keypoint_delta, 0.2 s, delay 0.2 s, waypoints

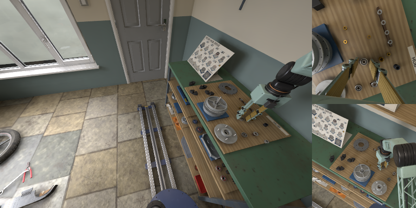R 601 601 385, 0 100 -1, 95 0 -31, 47. Camera 646, 0 77 64, 100 0 0

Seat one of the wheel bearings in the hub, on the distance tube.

R500503500501500500501500500
